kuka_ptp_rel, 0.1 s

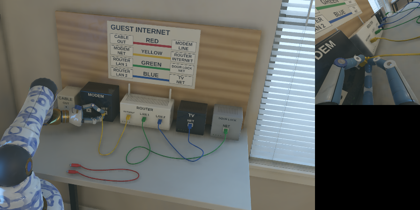R joints -7 73 18 73 -108 91 -63, 696 -51 55, 45 -89 -10, -41 -11 -91, 5, tips 0 -16 146, 4 6 143, -6 7 143. Torso joints 504. Base. Camera -616 -497 848, 87 12 -47, 16 -99 4

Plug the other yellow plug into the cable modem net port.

GRIP(7.6)
SET_index({index_x 0.8, index_y 0.0, index_z 0.9})
SET_middle({middle_x -0.1, middle_y 0.9, middle_z 0.1})
